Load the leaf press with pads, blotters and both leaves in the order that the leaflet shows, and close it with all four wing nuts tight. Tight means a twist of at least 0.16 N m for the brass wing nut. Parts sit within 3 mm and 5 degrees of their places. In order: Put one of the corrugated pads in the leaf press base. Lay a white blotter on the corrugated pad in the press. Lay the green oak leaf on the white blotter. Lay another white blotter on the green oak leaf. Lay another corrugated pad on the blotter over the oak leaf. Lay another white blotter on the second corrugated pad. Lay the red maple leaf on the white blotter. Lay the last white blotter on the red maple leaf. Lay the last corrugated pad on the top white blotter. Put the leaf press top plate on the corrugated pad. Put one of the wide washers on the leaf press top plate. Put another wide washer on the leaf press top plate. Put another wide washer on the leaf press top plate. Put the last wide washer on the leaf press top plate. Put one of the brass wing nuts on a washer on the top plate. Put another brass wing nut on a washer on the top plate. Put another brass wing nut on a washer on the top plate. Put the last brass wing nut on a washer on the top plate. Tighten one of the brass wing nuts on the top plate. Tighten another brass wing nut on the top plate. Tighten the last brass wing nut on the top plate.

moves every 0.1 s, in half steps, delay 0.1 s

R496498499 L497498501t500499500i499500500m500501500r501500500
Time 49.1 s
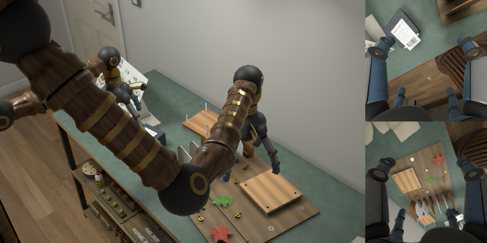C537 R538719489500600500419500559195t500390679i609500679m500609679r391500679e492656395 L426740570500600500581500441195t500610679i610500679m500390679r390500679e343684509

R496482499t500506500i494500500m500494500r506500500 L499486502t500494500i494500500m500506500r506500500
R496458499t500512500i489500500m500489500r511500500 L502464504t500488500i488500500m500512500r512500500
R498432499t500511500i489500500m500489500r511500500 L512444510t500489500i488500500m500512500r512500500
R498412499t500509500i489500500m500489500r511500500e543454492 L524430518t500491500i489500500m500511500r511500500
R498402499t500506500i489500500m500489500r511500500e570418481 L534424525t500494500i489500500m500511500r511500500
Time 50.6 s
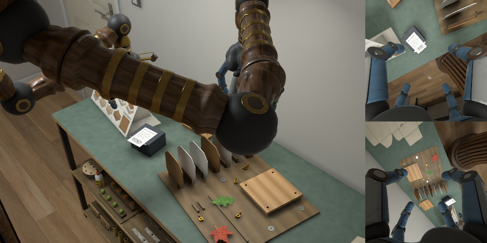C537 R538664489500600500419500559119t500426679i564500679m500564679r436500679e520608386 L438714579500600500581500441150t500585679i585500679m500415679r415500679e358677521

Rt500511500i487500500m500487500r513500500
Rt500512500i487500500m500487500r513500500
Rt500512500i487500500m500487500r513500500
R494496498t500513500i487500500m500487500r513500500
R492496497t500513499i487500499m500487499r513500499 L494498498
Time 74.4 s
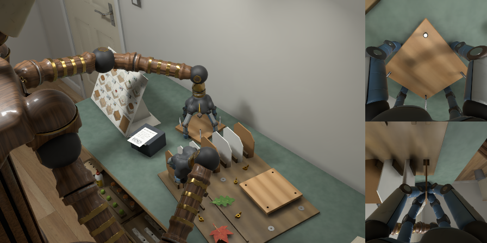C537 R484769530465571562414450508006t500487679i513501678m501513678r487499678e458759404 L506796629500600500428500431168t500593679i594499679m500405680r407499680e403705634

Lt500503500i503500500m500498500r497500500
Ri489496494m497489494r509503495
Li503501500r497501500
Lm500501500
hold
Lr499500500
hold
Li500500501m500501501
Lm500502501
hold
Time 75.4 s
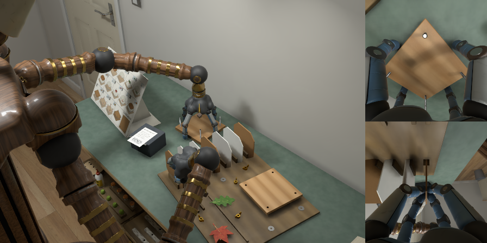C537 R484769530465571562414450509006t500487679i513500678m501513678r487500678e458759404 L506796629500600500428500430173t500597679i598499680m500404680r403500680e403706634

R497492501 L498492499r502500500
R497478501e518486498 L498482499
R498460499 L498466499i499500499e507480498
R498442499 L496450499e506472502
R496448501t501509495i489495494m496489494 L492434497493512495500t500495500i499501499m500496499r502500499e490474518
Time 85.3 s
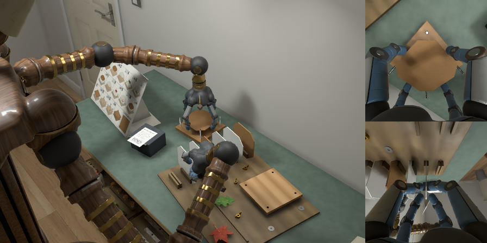C537 R499766531465571562414450509026t500477679i523500679m500523679r477500679e467756410 L507787629500600500429500430136t500579679i578501679m500423679r422500679e403699636

R489512513t500503500i498500500m500498500r503500500e499508508 L496518501
Rt500505500i496500500m500496500r506500500e501502504 L498512499
R497500501t500505500m500496500 L498508499t500497500i496500500m500504500r503501500
Rt500505500i495500500m500495500r506500499 Lt500499500i499500500m500501500r501500500
Rt500505500i495500500m500495500r506500499 Lt500501500i501500500m500499500r499500500
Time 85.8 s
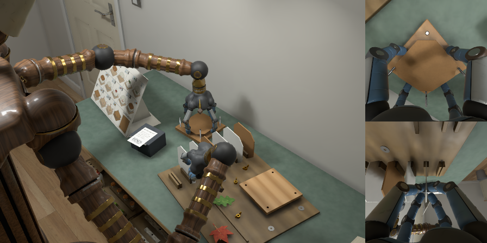C537 R498768533465571562414450509018t500482679i520500679m500519679r482500679e466758412 L507791629500600500429500430136t500579679i578500679m500423679r422500679e403702635

Rt500505500i495500500m500495500r506500500 Lt500501500i501500500m500498500r499500500
Rt500505500i495500500m500495500r505500500 Lt500502500i502500500m500498500r498500500
Rt500505500i495500500m500495500r505500500 Lt500502500i502500500m500498500r498500500
Rt500501499i499499499m500498499r502500499 Lr498500500
Rt500504497i495499496m499494496r507500496 Lm500497500r498500500
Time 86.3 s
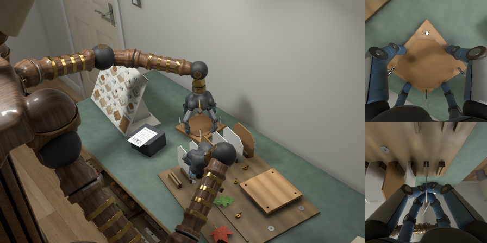C537 R498768533465571562414450509007t500488680i514501680m501514680r487500680e466758412 L507791629500600500429500430141t500582679i581500679m500421679r420500679e403702635

Rt500507495i490499494m499490493r512500493
Rt500509495i488500493m499488493r513500492
hold
Rt500507496i490499495
hold
Rm498490494
hold
R496496501 L496496501
R496484501 L496478501
R497470501 L496454499498504499500t500502500i503500500m500498500r497500500
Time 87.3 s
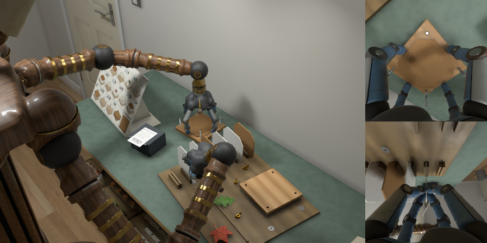C537 R498768534465571562414450509005t500488678i513501678m501513678r489500679e466758412 L507791629500600500429500430144t500582679i581500679m500418679r419500679e403702635

R497452501 L490434492486520491500t500504500i505500500m500496500r496500500
R496436505499504502500 L482424485474540483500t500503500i504500500r496500500e449488548
R498430531491522520500 L474418483470548477500e439496553
R501432558480542538500e572450531 L470418477471550473500e439506548
R505446578475552546500e575448545 L469424472472548471500e436516543
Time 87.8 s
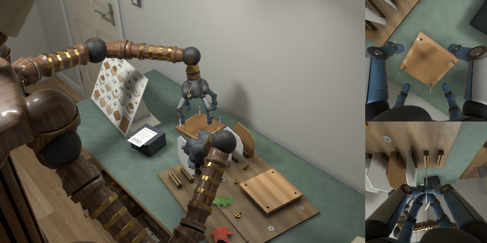C537 R498755536466571562418446517005t500488678i513501678m501513678r489500679e474751413 L504774626510598485413501450151t500585679i585500679m500415679r415500679e393698645

R506458587475554546500i491498495m497490495 L466428469473548467500e441526536
R504468591475552546500 L466430465474546465500e439536529
R503474594477552547500 L464430462475544462500e441544524
R504478597478554545500 L464432458477544458500e445550517
R505480595476556545500 L465438456478540459500
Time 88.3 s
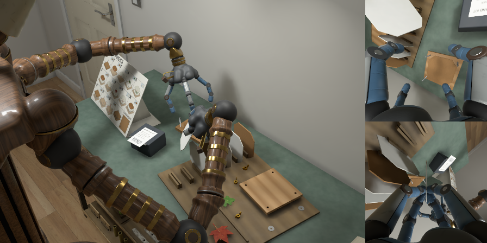C537 R499744560465571561467430563005t500488678i513501678m500513678r489500679e492738428 L496754616526586456403524489151t500585679i585500679m500415679r414500679e374705656

R505484595475554546500 L471450460483532464500
R504486592476552545500 L481468468488522473500
R503488575481544536500 L490484482493512485500
R502490554487532525500e516482544
R502494526495518513500e509490522
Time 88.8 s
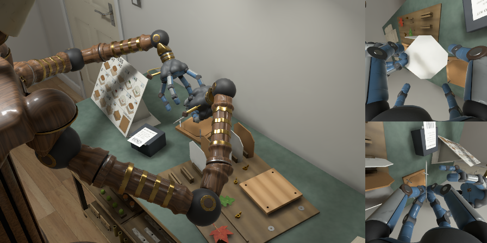C537 R501740584464571561528446580005t500488678i513501678m500513678r489500679e503730448 L491742606535571439414550509151t500585679i585500679m500415679r414500679e365716657

hold
Ri491497495
hold
hold
L511524493497500501500
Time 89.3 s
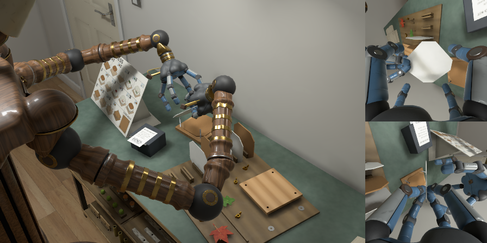C537 R501739588465570562537450578005t500488678i513500678m500513678r489499679e504728450 L491742606535571439414550509151t500585679i585500679m500415679r414500679e365716657

L522544486
L521542482e522514485
L512524483
L503512486
L500508489
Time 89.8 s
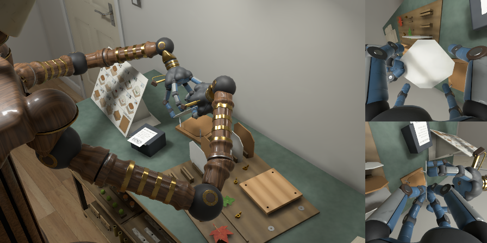C537 R502739588465570562537450578005t500488678i513500678m500512678r489499679e503728450 L495750603534570438414550508151t500585679i585500679m500415679r414500679e368719654

R496498501
hold
Lt500495500i497500500m500503500r502500500
Rt500508495i492497495m496491494r513501492 L498498499t500492500i492500500m500509500r508500500
Lt500494500i489500500m500511500r511500500
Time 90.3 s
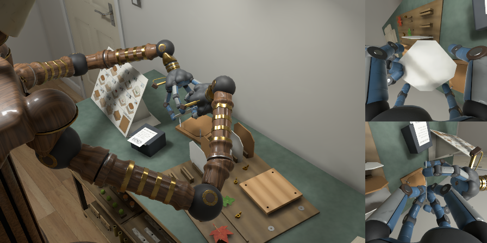C537 R501739588465570562537450578005t500488678i513500678m500512678r489499679e503728450 L496751602534570438414550508150t500584679i585500679m500415679r415500679e369720654

Lt500494500i495500500m500505500r510500500
Lt500505500i500499500r505500500
Lt500502500i496500500m500505500r503500500
Lt500499500i492500500m500508500r505500500
Lt500497500i492500500m500507500r506500500
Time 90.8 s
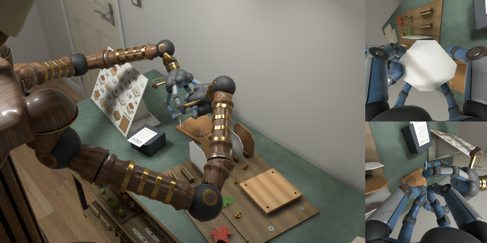C537 R501739588465570562537450578005t500488678i513500678m500513678r489500678e503728450 L496751602534570438414550508140t500582679i579500679m500422679r422500679e369720654

hold
Lr506499500
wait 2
Rt500504498i496498498m498496498r507501497
Rt500501500i499500500m500499500r501500500
Rt500499500i501500500m500501500r499500500
Rt500498499i502500499m500502499r498500499
Rt500498499i502499499m499502499r498500499
Rt500497500i503499500m499503500r497500500
Rt500492501i508499501m499508501r490501500
hold
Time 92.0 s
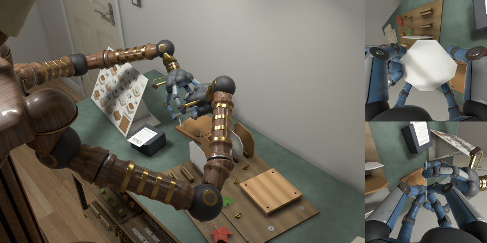C537 R501739588465570562537450578011t500485678i516500677m501516678r486499678e503729450 L496751602534570438414550508137t500580679i578500679m500424679r422501679e369720654

Ri505500501m500505501
Rr497500501
R499494497t500499500
R503490492
R508478482 L495502502
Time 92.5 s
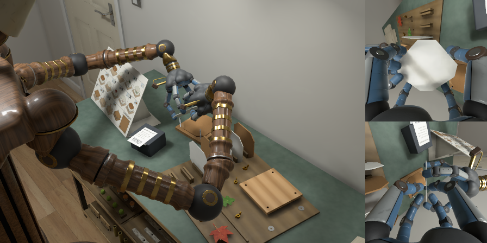C537 R501739588465570562537450578025t500478679i522500679m500522679r477500679e503728450 L496751602534570438414550508137t500580679i578500679m500424679r422501679e369720654

R515462469 L493508508
R518464453493504502500t500495500i506500500m500506500r495500500 L491520520505492510500
R522486438481512506500t500489500i511500500m500511500r489500500 L493532532511476529500
R522506431476518509500t500484500i516500500m500516500r484500500e504468463 L501538540517464542500
R521520429474520508500t500483500i518500500m500518500r482500500e501470460 L508538543518460545500
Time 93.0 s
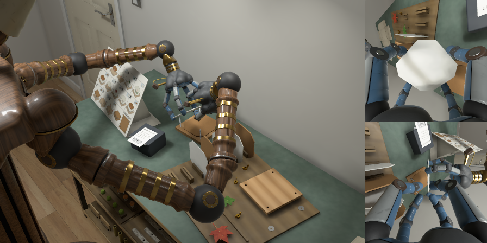C537 R506733577467574559541455579035t500472679i527500678m500527679r473500679e504724444 L495756606532576443409540502137t500580679i578500679m500424679r422501679e369718655

R520528431472520507500t500483500i519500500m500519500r481500500 L516536544522458541500
R517532434472520507500t500483500i519500500m500519500r481500500 L521534543525458538500
R516536436473520505500t500486500i515500500m500515500r485500500 L525532543526456535500e572444470
R515538438473522503500m500510500 L530532540527454531500e573450462
R513540439475522504500 L531534538528452529500e581462450
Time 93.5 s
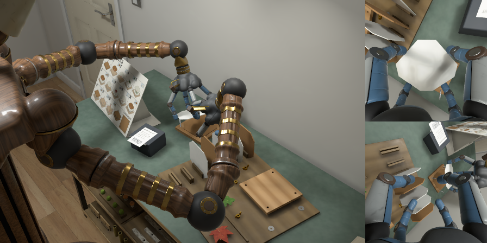C537 R513741558471584546559478577088t500446679i554500679m500554679r446500679e503718432 L499767619516594469405506468137t500580679i578500679m500424679r422501679e383703651

R513542439476522502500m500502500 L531538534531452526500e580472441
R512544441474524502500 L525538526529458521500e572484440
R512544441474524502500 L515532518524466515500
R512544443475524500500 L505522510516478508500
R511546444475524498500e496490482 L499508504
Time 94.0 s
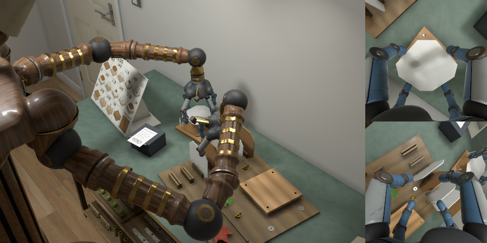C537 R517754541477592531576497565097t500442679i558500679m500558679r442500679e501716424 L507778628501600496426498433137t500580679i578500679m500424679r422501679e401696638

R508548446477524498500e496488482
R509550444477526498500
R511550444476526496500
R510552446477526494500
R509554450479526495500
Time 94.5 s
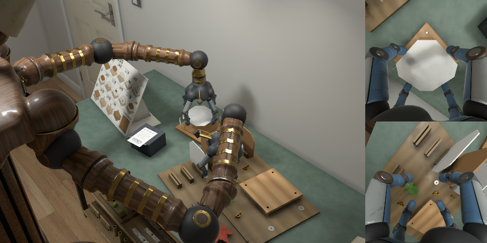C537 R521768525485598515589507544097t500442679i558500679m500558679r442500679e498715417 L507779629500600500428500430137t500580679i578500679m500424679r422501679e403696637

R508556452479526495500
R506552460481522493500
R501540473485516495500e500502500
R499524485491510497500
R500508494
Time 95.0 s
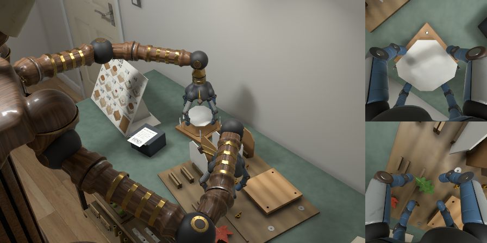C537 R524783513491600500597509522097t500442679i558500679m500558679r442500679e496717414 L507779629500600500428500430137t500580679i578500679m500424679r422501679e403696637

hold
R497498501501500498500 Li494499500
hold
hold
hold
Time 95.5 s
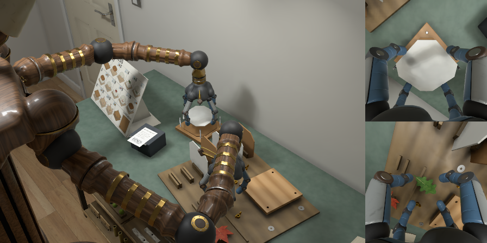C537 R524785512492600499598508520097t500442679i558500679m500558679r442500679e496717414 L507779629500600500428500430137t500580679i578500679m500424679r422501679e403696637

R496516499500498500500 L496518501t500499500i495499500m500504500r504499500
R494532498500496500500 L496538501t500501500i496499500m501503500r503499500
R494532500 L496544499i497499500m501502500r502499500
R494524500 L498536499t500501500
R496516499 L498526499t500501500i498500500m500501500r502499500e511510487
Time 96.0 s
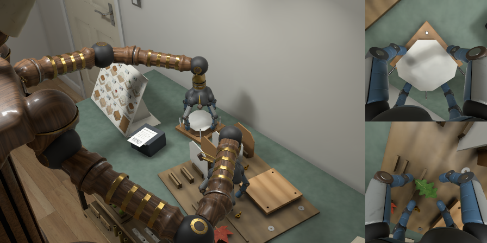C537 R524791512492600498597508522097t500442679i558500679m500558679r442500679e495720414 L507787629500600500428500430138t500581679i578500679m500424679r422501679e403700636

R496508499t500503500i498500500m500497500r503500500 L496518499r501499500
R496504499t500509500i492500500m500492500r509500500 L496510499
Rt500512500i489500500m500488500r512500500 L496508501m500501500
Rt500505500i489500500m500488500r512500500 Li499499500m500499500r500499500
Rt500497500i489500501m499500500r512500500 L498500499i501499500m500497500r498500500
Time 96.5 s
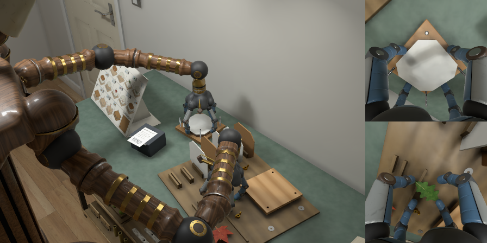C537 R524792511492600499597508522085t500449679i550500679m500554679r451500679e494722414 L507791629500600500428500430139t500582679i579501679m500423679r421500679e403702635

Rt500503499i501500500m500497499r501500499 Li503499500m500496500r497500500
R496502501i503500500 Lm500496500
Lr498500500
hold
hold
hold
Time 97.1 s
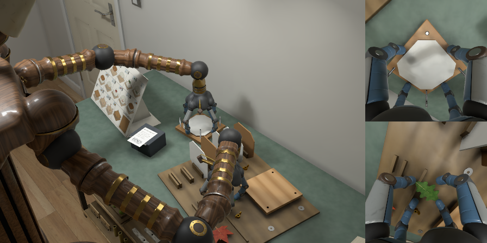C537 R524792511492600498597508522082t500452679i548500679m500554679r454500678e494722414 L507791629500600500428500430144t500582679i581500679m500418679r418500679e403702635

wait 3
R496496501 L496476501
R496488501 L494454504
R496478501 L479436524
R497464503500502500500e513478507 L456428546
R494434517498510499500 L444430563e454462547
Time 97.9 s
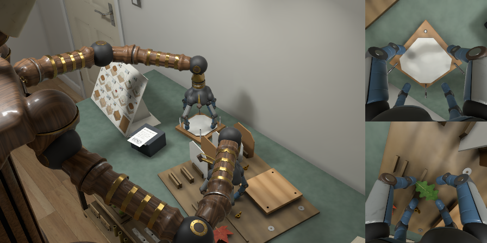C537 R524790511492600499597508522080t500452679i548500679m500552679r454500678e494721414 L505783631500600500428500431144t500582679i581500679m500418679r418500679e401698638

R493410533498516499500 L440438570t500502500i503500500m500498500r498500500e455466544
R491404550499520497500 L439444572t500504500i505500500m500496500r496500500e452472540
R490408560499522497500e543440553 L439448572i504500500e450476535
R488416570498522499500e546422563 L436450573e449478537
R488424578498522499500e542436574 L436452575e450480533
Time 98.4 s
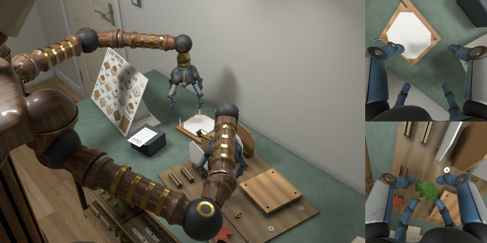C537 R522769521494600499600507507080t500452679i548500679m500552679r454500678e502708421 L490767649501600500428500431150t500585679i585500679m500415679r415500679e384689652

R485434586499520497500e536458585 L436456575e452480530
R485442592501520498500e532468592 L434458574e452480528
R483450596501522498500 L435458577e452482523
R482458600501522498500 L436458575
R481468603501520498500 L434460574
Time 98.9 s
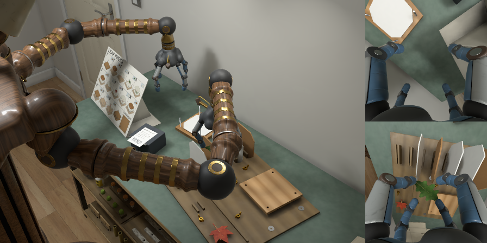C537 R519752545495600499599505486080t500452679i548500679m500552679r454500678e511695443 L473755670501600500428500431151t500586679i585500679m500415679r415500679e367683661

R483476604501520498500 L434460574e459482515
R483484604499520496500 L435460577e462476512
R482490606499520496500e500484608 L436462573e467478510
R482498606501522496500e495488606 L449468556
R485504605503522497500e489494604 L463474540
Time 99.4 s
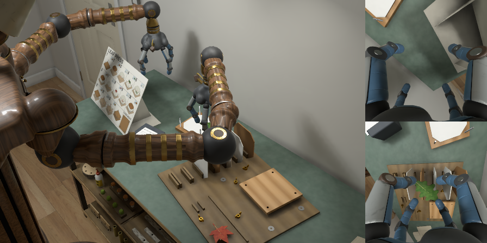C537 R514746574496600498594503467080t500452679i548500679m500552679r454500678e514690472 L455744690500600499428500431151t500586679i585500679m500415679r415500679e353677666

R485516603503520497500 L480486521
R484524600501520496500
R485532598501522496500
R485540597503522497500e468512597
R487550593503520497500
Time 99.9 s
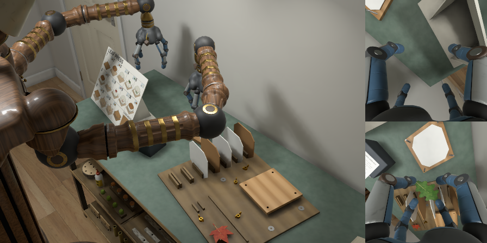C537 R510751603497600498585501448080t500452679i548500679m500552679r454500678e509691500 L450741696500600499428500431151t500586679i585500679m500415679r415500679e349675667

R487558585501520496500
R489572574502520494500
R491580562504520495500
R496572543503516497500
R498554523503512497500
